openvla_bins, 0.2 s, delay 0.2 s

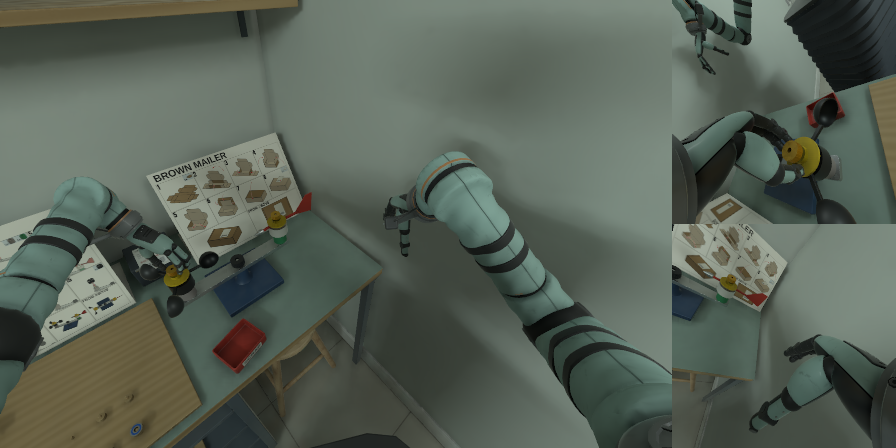R 120 18 542, -1 73 68, -18 -67 72, 81, tips 13 -10 103, 18 89 104, 3 90 105. L -376 99 619, 0 73 68, -100 -7 7, 30, tips 13 -18 104, 20 -61 105, 5 -60 105. Base. Camera 684, 1 -73 -68

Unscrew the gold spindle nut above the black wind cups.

128 128 128 128 128 128 255 128 128 128 128 128 128 128 128 128 128 124 125 128 128 128 92 128 128 128 128 128 127 128 128 128 128 128 128
